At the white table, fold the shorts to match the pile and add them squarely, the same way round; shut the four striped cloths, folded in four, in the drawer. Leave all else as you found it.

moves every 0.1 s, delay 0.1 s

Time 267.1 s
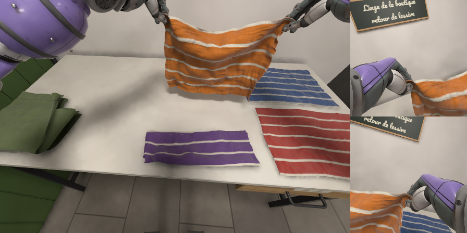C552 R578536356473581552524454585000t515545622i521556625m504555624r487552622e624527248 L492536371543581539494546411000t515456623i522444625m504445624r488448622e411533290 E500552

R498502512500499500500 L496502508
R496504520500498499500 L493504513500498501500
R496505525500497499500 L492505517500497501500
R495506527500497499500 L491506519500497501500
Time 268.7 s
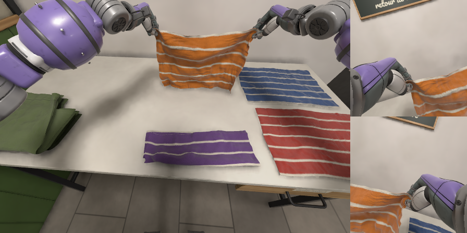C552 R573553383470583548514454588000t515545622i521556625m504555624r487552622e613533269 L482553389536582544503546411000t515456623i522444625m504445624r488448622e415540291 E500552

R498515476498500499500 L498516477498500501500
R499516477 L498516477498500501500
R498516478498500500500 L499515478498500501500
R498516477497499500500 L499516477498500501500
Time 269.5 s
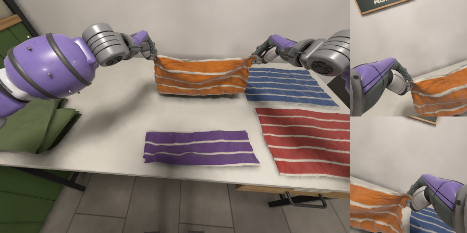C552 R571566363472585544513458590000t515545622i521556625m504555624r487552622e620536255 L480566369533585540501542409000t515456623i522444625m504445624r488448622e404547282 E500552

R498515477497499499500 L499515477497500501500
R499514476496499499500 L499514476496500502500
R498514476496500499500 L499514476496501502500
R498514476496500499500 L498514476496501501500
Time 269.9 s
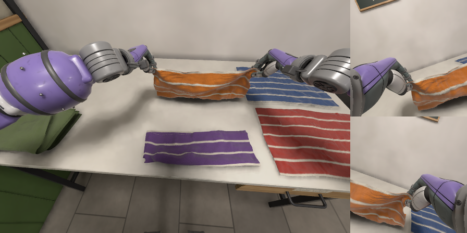C552 R571573353473587540512462592000t515545622i521556625m504555624r487552622e623536248 L480573358532588536501538408000t515456623i522444625m504445624r488448622e400550278 E500552

R498513477496499500500 L498514477496500501500e492500492
R499514476496499500500 L499514477496500501500
R499514476496500499500 L499513476496501501500
R498514477496500499500 L498513476496501501500
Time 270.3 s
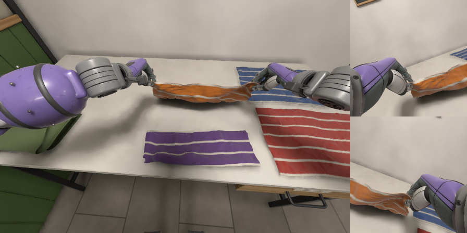C552 R570579342473590535511467594000t515545622i521556625m504555624r487552622e625535241 L479579348531590531500533406000t515456622i522444625m504445624r488448622e397551274 E500552

R498513478496499499500 L499513477496501502500
R499511481496499500500 L499511482
R499508486 L500508487498500501500
R499504493499500500500 L499504493
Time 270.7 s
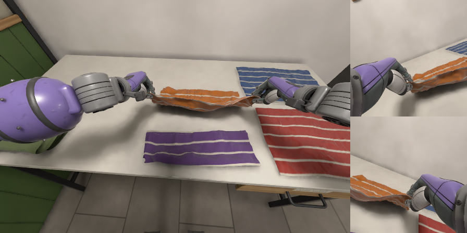C552 R570584332474592530510472595000t515545622i521556625m504555624r487552622e626533236 L478584338529592527498529404000t515456622i522444625m504445624r488448622e394553270 E500552

hold
hold
hold
hold
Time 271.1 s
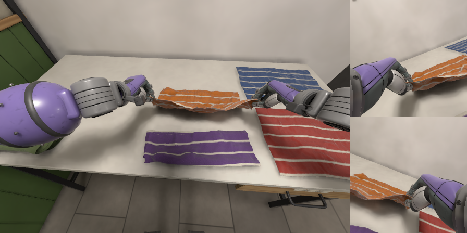C552 R569585330474592529510473596000t515545622i521556625m504555624r487552622e626532235 L478585336529592526498527404000t515456622i522444625m504445624r488448622e394553269 E500552

hold
hold
hold
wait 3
R501502505499500500500 L501502505499500500500
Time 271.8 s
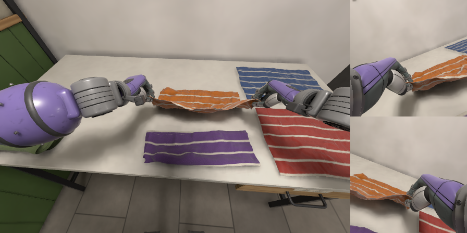C552 R569585330474592529510473596000t515545622i521556625m504555624r487552622e626532236 L478585336529592526498527404000t515456622i522444625m504445624r488448622e394553269 E500552

R502504512497500500500 L502503512497500500500
R503505520496499500500 L502504520496501500500
R504506524496499500500 L502505524496501500500e509495513
R505506525495499500500e494506522 L502506526495501500500
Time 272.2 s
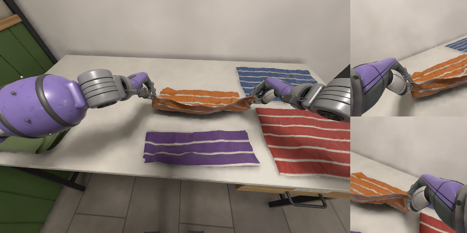C552 R570587338474593524509478597000t515545622i521556625m504555624r487552622e625536242 L479587343529594521497522403000t515456622i522444625m504445624r488448622e397552273 E500552

R505506526495500500500e493504524 L503506526495501501500
R505505527495500500500 L503506526495500501500
R504507526495499500500 L502507526495500500500
R503509525496499500500 L502509525496501500500
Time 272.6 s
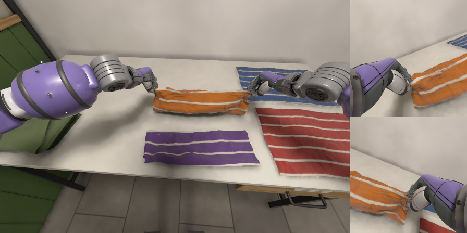C552 R572590347473595517508485598000t515545622i521556625m504555624r487552622e622537250 L480590353528595514496515401000t515456622i522444625m504445624r488448622e402551278 E500552

R503513523496500499500 L502513524496501501500
R503514522495500499500 L503515522496500502500
R503514522496500499500 L503515522496500502500
R503515522496500499500 L502514522496501501500
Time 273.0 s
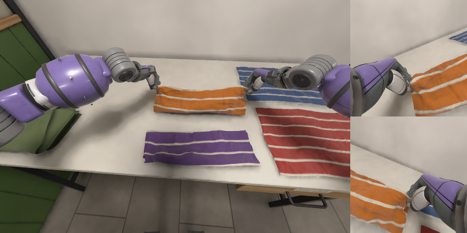C552 R573595357474596510507492599000t515545622i521556625m504555624r487552622e618540260 L481595363527596507495508400000t515456622i522444625m504445624r488448622e409552284 E500552

R503516522496499499500 L502514522496501501500
R503515522495499499500 L502515522496500502500
R503515522496500498500 L503516522496500502500e524498513
R502517521497500498500 L502517521497500502500
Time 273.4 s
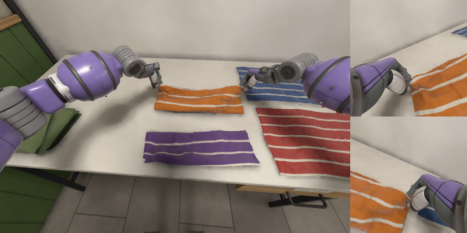C552 R575602367475597503506499600000t515545622i521556625m504555624r487552622e611543269 L482602372525597500494501400000t515456622i522444625m504445624r488448622e418552290 E500552

R502518520498500498500e480505521 L502517520498500502500
R502518519498500498500 L502519519499500502500
R502517519499500498500 L502518518499500502500
R501516515499500498500 L501516515499500502500
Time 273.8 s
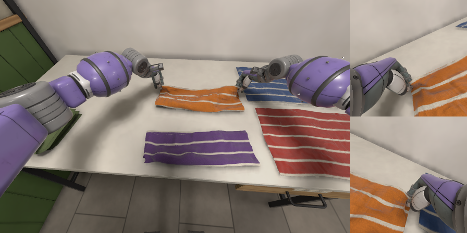C552 R576610375478597499506502600000t515545622i521556625m504555624r487552622e602546279 L483610381522597496493498400000t515456622i522444625m504445624r488448622e429553294 E500552

R501510511499500499500 L501510511
R500505505 L501505506
R500502501
hold
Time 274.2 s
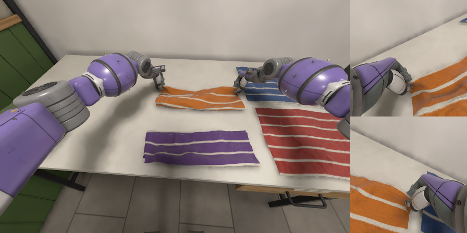C552 R576614379479598498506504600000t515545622i521556625m504555624r487552622e595549284 L483614385521598495493497400000t515456622i522444625m504445624r488448622e438554296 E500552

hold
L499500500
hold
L499500500
L499500500
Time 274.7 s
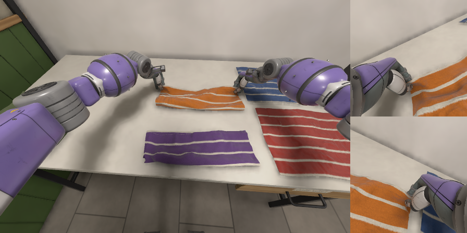C552 R576614379479598498506503600000t515545622i521556625m504555624r487552622e595549284 L483614385521598496493497400000t515456622i522444625m504445624r488448622e438554296 E500552

hold
hold
hold
R500500497499500499500 L500500497499500501500
R500500494499500498500 L499500494499500502500
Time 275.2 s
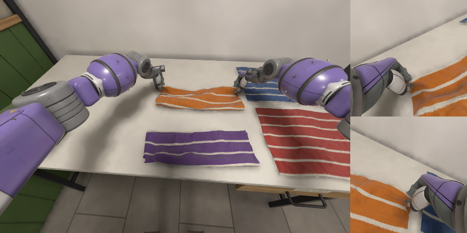C552 R576614379479598498506503600000t515545622i521556625m504555624r487552622e595549284 L483614385521598496493497400000t515456622i522444625m504445624r488448622e438554296 E500552

R500500493499500498500 L499500492499500503500
R500501493499500498500 L499501493
L499501496499500501500
R500500498
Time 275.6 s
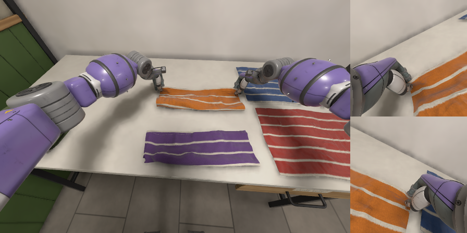C552 R576614376482598497506505600000t515545622i521556625m504555624r487552622e597548282 L482614382518598495494496400000t515456622i522444625m504445624r488448622e435554296 E500552

hold
hold
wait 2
L501500500
hold
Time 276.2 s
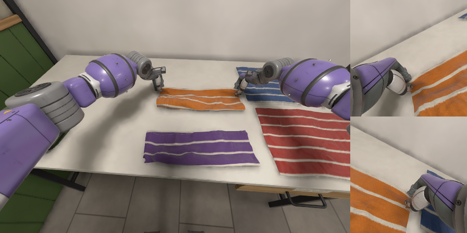C552 R576614376482598496506505600000t515545622i521556625m504555624r487552622e598548282 L482614382517598494494495400000t515456622i522444625m504445624r488448622e435554296 E500552

hold
hold
R500500501500500499500t501508497i500491497 L500500501500500501500t501490496i498508497m500502499
Rt501501499i500496498m501501500r500503500 L500500501501500501500t501491497m500501499
R500500502501500498500t500493502i500501500m500503501r500506500 L500500501502500502500t501495498i499506498m501500500r500498500
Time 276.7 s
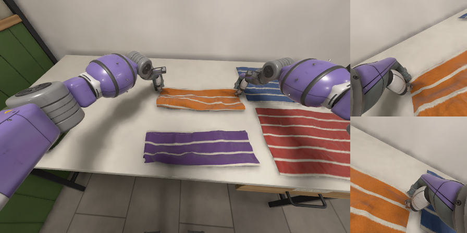C552 R576614376482598496506505600000t515545622i521556625m504555624r487552622e598548282 L482614382517598494494495400000t515456622i522444625m504445624r488448622e436553296 E500552

R500500502502500497500t500490502i500503500m500504501r500507500 L500500501502500502500t501503501i500501500m500498501r500495500
Rt500486503i500506500m500506501r500507500 L501499502502500502500t501511502i500496500m500495501r500491500
R500500501501500498500t500493501i500503500m500503500r500504500 L501500502502500502500t501509502i500497500m500497501r500494500
R500500502502500497500t500494500i500505500m500505500r500506500 L500500502502500502500t500511501i500492500m500494500r500492500
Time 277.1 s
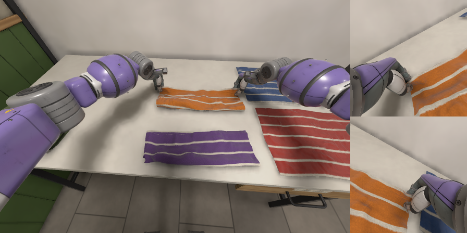C552 R576614377485599498506503600008t515536624i521559625m504559625r487559622e598548282 L482614383514599497494498400002t515460623i521443625m504442625r488443622e436553296 E500552

R500500503502500497500t500498500i500502500m500502500r500503500 L500500502502500502500t500503500i500498500m500498500r500498500
R501500505503500497500t500495500i500505500m500505500r500505500 L500500505503500502500t500506500i500495500m500494500r500494500
R501499509505500498500t500497500i500503500m500503500r500502500 L501500509505500502500t500502500i500498500m500498500r500498500
R501499514507501498500t500496500i500504500m500504500r500504500 L500500514507500502500t500505500i500495500m500495500r500495500
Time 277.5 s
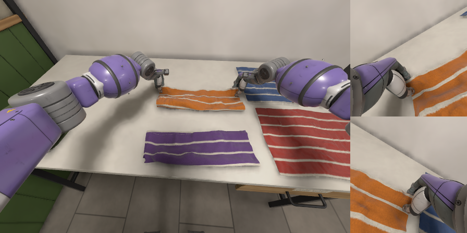C552 R576614378490599501506499600019t515530624i521564625m504563625r487564622e597548282 L482614384511599500494501400017t515469624i521437625m504437625r488437622e437553296 E500552

R501499516508501497500 L500499516509499502500t500502500i500498500m500498500r500498500
R502497514509500497500t500497500i500503500m500503500r500504500 L499496514509499501500t500504500i500496500m500496500r500496500
R503492511509500499500 L499492511509500500500i500498500m500498500r500498500
R504487507508500500500t500496500i500503500m500504500r500503500 L498487508508500499500t500505500i500496500m500496500r500496500
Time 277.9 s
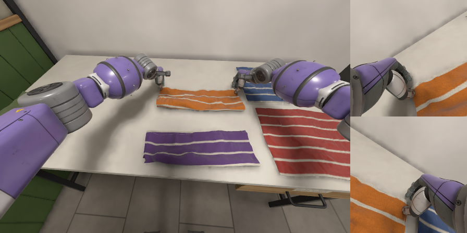C552 R577613384493599513507488599027t515526624i521568625m504568625r487569622e595549283 L482613390509599512494512401025t515473624i521433625m504433625r488432622e440554296 E500552

R504484504508500501500t500497500 L497483505507499498500t500503500i500498500m500498500r500498500
R505482503508501501500t500496500i500504500m500504500r500503500e511494493 L495481504508499498500t500504500i500496500m500496500r500496500e484496498
R504483503508500501500m500502500 L496483503508500498500t500502500m500498500r500498500e485496498
R503486503506500501500t500497500i500503500m500502500r500503500 L497487503506500498500t500503500i500497500m500497500r500497500
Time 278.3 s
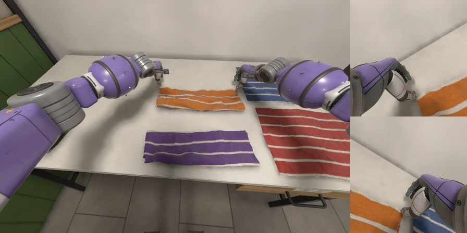C552 R579607387493597525507476597034t515522624i521571625m504572625r487572622e598548281 L481606394510597524495524403034t515478624i521429625m504429625r488428622e435553296 E500552

R503490502504500501500 L498490502504500499500i500498500
Rm500501500 L499495501
hold
R499500500
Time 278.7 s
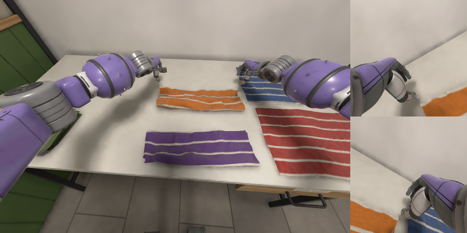C552 R580602389491595531507469595039t515520624i521574625m504574625r487575622e601547280 L480602395512595530496531405039t515480624i521426625m504426625r488425622e432553295 E500552

hold
hold
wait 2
B500498500
B499495500
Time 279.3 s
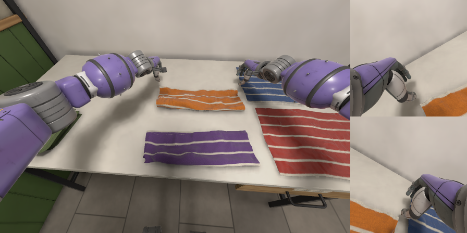C552 R580602389491595531507469595040t515520624i521574625m504574625r487575622e601547280 L480602395512595530496531405039t515480624i521426625m504426625r488425622e432553295 E500552

B498492499
B497489499
B497487499
B497484499
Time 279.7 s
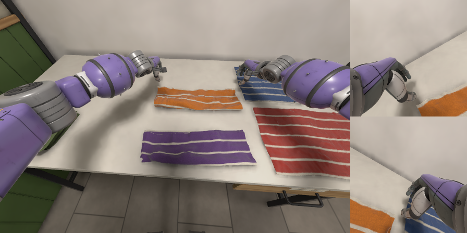C552 R580602389491595531507469595040t515520624i521574625m504574625r487575622e601547280 L480602395512595530496531405039t515480624i521426625m504426625r488425622e432553295 E500552

B496482499
B495479499
B495477498
B494475498
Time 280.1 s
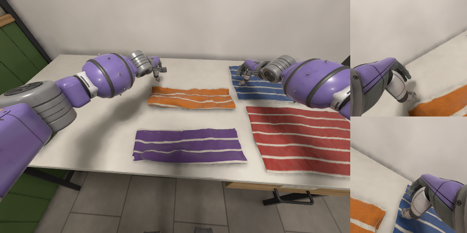C552 R580602389491595531507469595040t515520624i521574625m504574625r487575622e601547280 L480602395512595530496531405039t515480624i521426625m504426625r488425622e432553295 E500552

B494474498
B494471498
B493469498
B492468498
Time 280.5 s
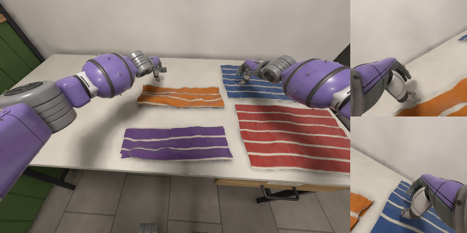C552 R580602389492595531507469595040t515520624i521574625m504574625r487575622e601547280 L480602395512595530496531405039t515480624i521426625m504426625r488425622e432553295 E500552

B492466497
B492464497
B492463497
B492463498
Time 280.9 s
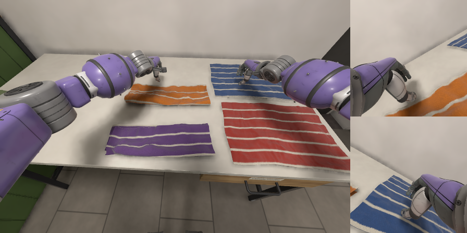C552 R580602389491595531507469595040t515520624i521574625m504574625r487575622e601547280 L480602395512595530496531405039t515480624i521426625m504426625r488425622e432553295 E500552

B491461498
B491461497
B491461497
R500500500 B491460497
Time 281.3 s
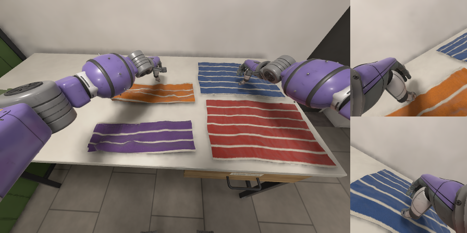C552 R580602389491595531507469595040t515520624i521574625m504574625r487575622e601547280 L480602395512595530496531405039t515480624i521426625m504426625r488425622e432553295 E500552

B491460497
B491460497
B491460497
B491460497
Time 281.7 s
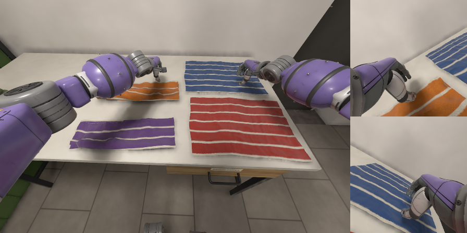C552 R580602389491595531507469595040t515520624i521574625m504574625r487575622e601547280 L480602395512595530496531405039t515480624i521426625m504426625r488425622e431553295 E500552

B491462497
B491463498
B492464498
B492465498
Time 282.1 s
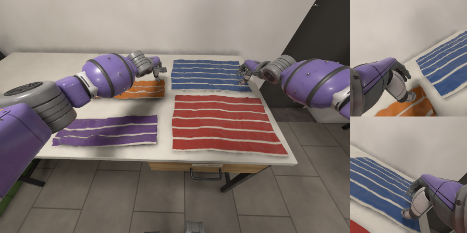C552 R580602389491595531507469595040t515520624i521574625m504574625r487575622e601547280 L480602395512595530496531405039t515480624i521426625m504426625r488425622e432553295 E500552

B492466497
B493467497
B493468498
B493470498
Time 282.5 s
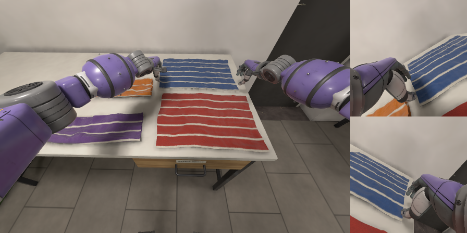C552 R580602389491595531507469595040t515520624i521574625m504574625r487575622e601547280 L480602395512595530496531405039t515480624i521426625m504426625r488425622e432553295 E500552

B494472498
B494475498
B495477498
B495479499
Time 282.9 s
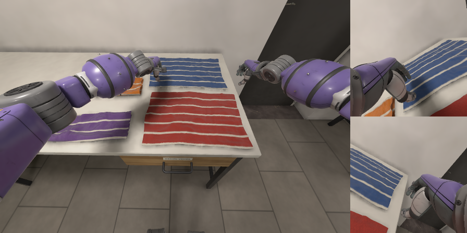C552 R580602389491595531507469595040t515520624i521574625m504574625r487575622e600547280 L480602395512595530496531405039t515480624i521426625m504426625r488425622e431553295 E500552

B496481499
B496484499
B497486499
B497489499
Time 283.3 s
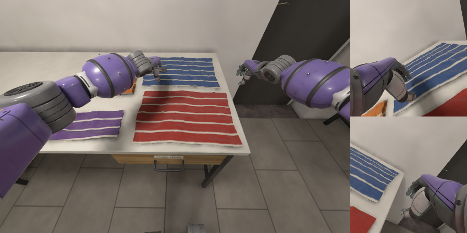C552 R580602389491595531507469595040t515520624i521574625m504574625r487575622e600547280 L480602395512595530496531405039t515480624i521426625m504426625r488425622e431553295 E500552

B498491499
B499494499
hold
hold
